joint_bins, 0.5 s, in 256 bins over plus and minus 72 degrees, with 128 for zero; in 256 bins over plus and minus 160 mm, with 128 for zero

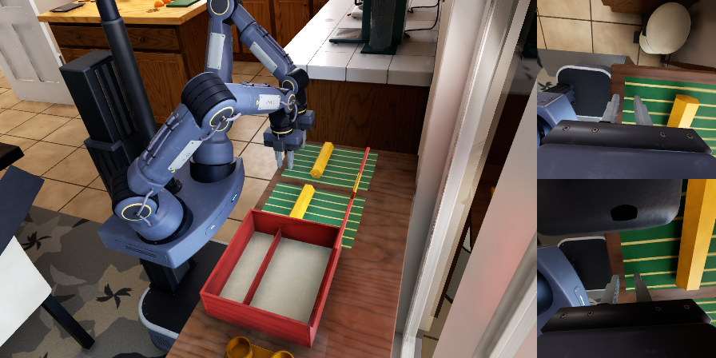R joints -37 55 29 89 -38 65 -9, 323 170 23, 0 0 -100, 100 2 0, 26. L joints 50 7 42 126 -32 51 -76, 322 292 23, 0 0 -100, 100 2 0, 26. Torso joints 385. Base. Camera 706 -702 719, -36 70 -62, 92 39 -9

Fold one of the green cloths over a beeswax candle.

128 130 127 128 128 127 129 61 128 130 127 129 125 125 129 59 128 128 128 128
